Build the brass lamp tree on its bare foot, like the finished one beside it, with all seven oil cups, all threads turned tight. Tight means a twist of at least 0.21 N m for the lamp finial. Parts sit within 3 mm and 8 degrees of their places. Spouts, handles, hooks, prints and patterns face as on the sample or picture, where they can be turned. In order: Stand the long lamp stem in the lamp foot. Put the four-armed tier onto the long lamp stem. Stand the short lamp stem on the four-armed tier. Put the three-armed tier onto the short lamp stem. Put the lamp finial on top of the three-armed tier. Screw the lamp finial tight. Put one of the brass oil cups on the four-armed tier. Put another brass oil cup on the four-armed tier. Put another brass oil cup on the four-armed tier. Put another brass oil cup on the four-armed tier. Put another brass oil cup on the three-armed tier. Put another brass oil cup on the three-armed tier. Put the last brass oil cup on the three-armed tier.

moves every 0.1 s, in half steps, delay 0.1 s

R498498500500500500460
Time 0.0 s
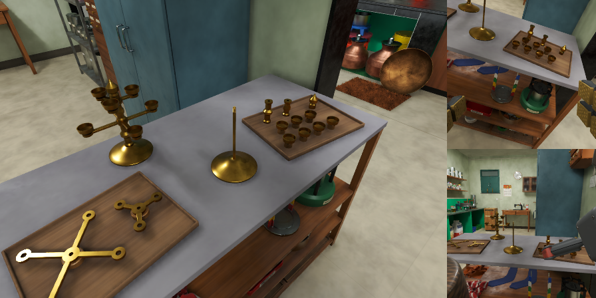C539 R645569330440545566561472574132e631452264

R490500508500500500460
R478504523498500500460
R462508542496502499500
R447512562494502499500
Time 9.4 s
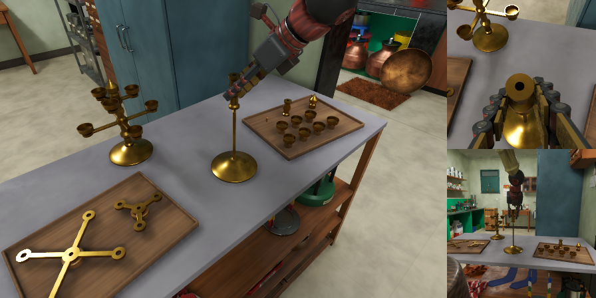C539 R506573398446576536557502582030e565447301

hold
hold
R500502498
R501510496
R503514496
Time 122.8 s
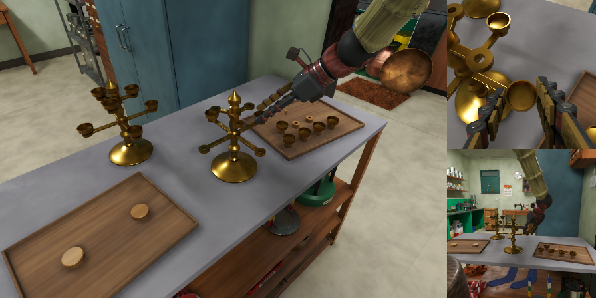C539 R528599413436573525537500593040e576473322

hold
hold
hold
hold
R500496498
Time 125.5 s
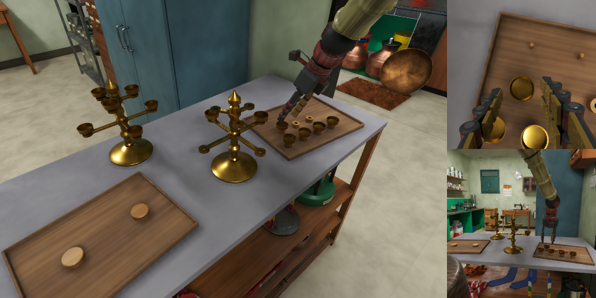C539 R551615437473592527571500570050e575483338

R493536505
R493534503
R495522503500500500460
R498510500500500500460
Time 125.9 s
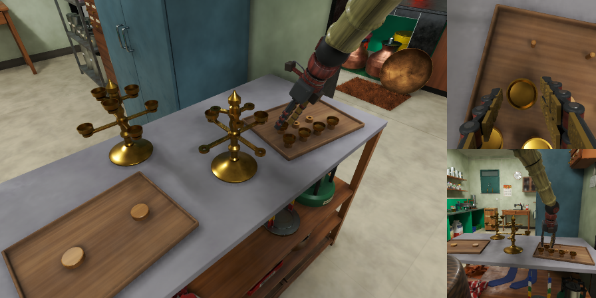C539 R549623438473592527571500571050e574488341

R498502498500500500460
hold
R501498496502502500460
R501496496502502500460
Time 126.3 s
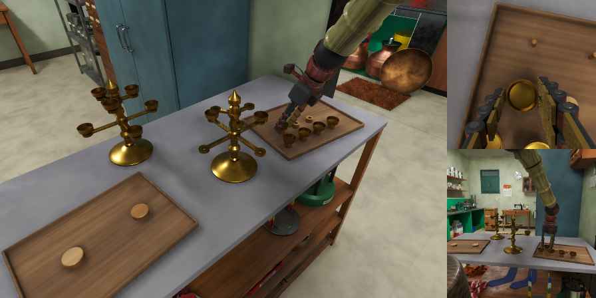C539 R549624438473592527571500570039e574489341

R501496496500500500490
R500496498500500500490
R500496498500500500490
hold
hold
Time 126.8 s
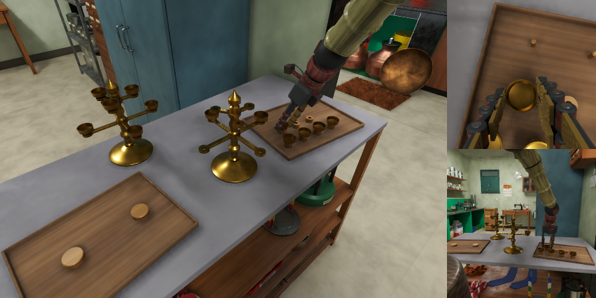C539 R549624438473592527571500570039e574489341

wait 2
R500478498
R497456495
R483428491
R467414482500498500500
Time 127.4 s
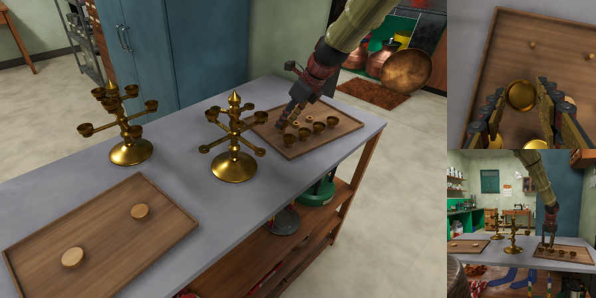C539 R549618438473592527572500570039e574483338

R448410475
R434412468500498500500
R430414468500496500500
R430414468
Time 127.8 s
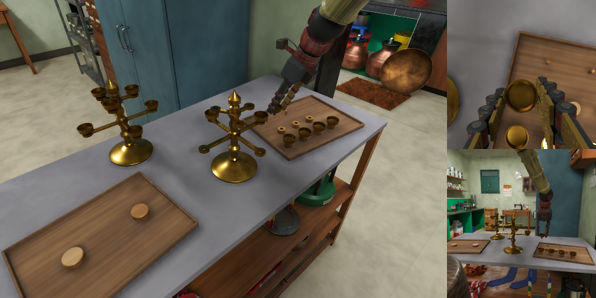C539 R537600433473592528571499571039e568470329

R429414467
R427416465498498500500
R424422458498496500500
R421432454
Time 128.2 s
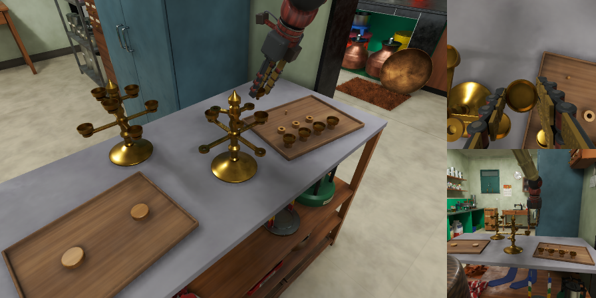C539 R521582426473592527569499572039e561460320

R418444443500496502500
R416456437
R415472430
R413486426500498500500
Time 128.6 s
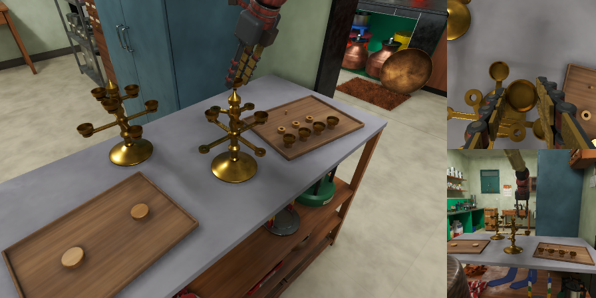C539 R504572414472592527568500573039e555453310

R416496423500496500500
R423504420
R445524417498496502500
R474550416
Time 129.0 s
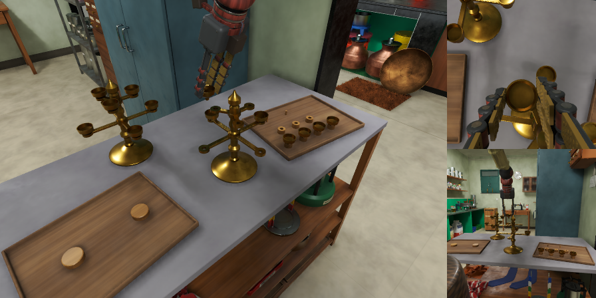C539 R486573397472592526567499575039e549451302

R500570429500498502500
R518576444500498502500
R518564467
R511548484500498500500
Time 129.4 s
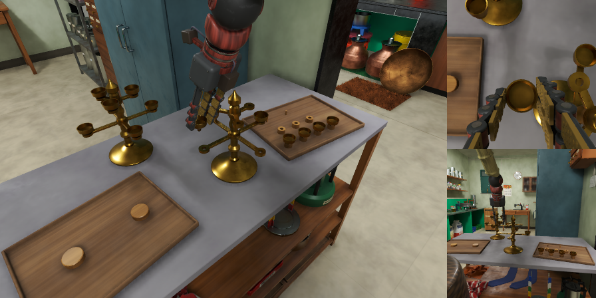C539 R486588383471592525565500576039e547453301

R503524494
hold
R502494498
hold
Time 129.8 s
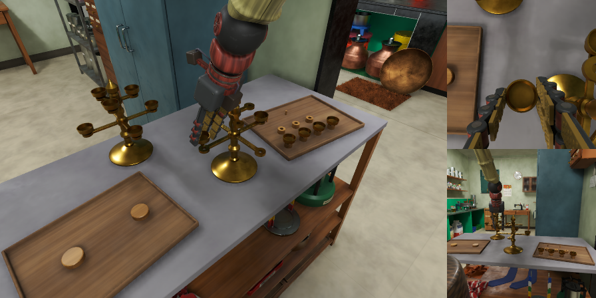C539 R486593382471592525565500576039e546454302

hold
hold
R502498500
R504498501
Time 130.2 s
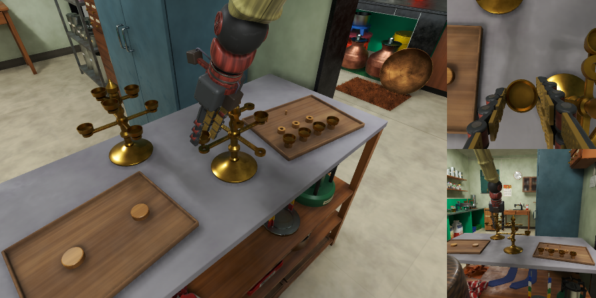C539 R487593382471592525565500576039e546454302

hold
hold
hold
R502504498
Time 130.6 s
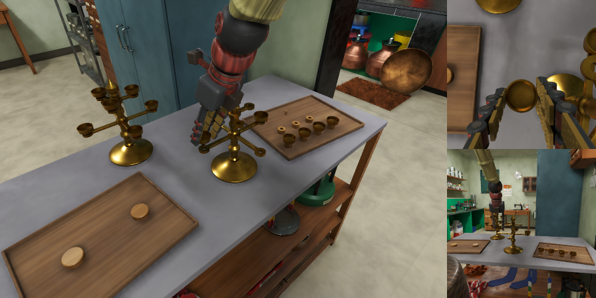C539 R487593383471592525565500576039e547454302

R504512499
R504516499
R502512500
R502512500
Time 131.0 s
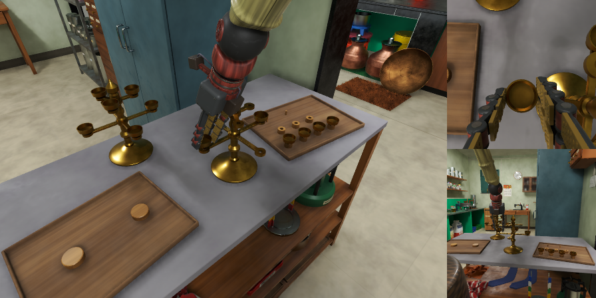C539 R487596383471592525565500576039e546456303

R502512498
hold
hold
hold
